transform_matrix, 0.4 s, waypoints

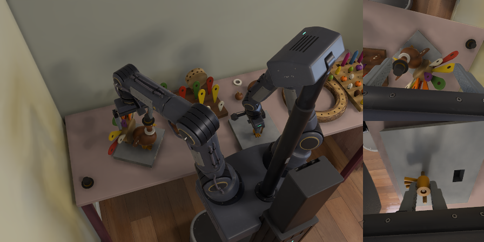R 269 -150 77, -4 -25 -97, 99 -15 0, 23. L 344 381 340, 0 0 -100, 0 100 0, 110. Base. Camera -413 538 1318, 55 -25 -79, -42 -91 0
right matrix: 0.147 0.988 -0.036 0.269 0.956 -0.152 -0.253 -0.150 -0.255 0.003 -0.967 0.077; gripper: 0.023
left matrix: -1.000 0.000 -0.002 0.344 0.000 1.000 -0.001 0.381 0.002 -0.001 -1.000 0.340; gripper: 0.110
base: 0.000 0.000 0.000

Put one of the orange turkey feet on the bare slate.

right matrix: 0.147 0.989 -0.036 0.268 0.956 -0.151 -0.253 -0.150 -0.256 0.003 -0.967 0.067; gripper: 0.000
left matrix: -1.000 0.000 -0.001 0.344 0.000 1.000 -0.001 0.381 0.001 -0.001 -1.000 0.340
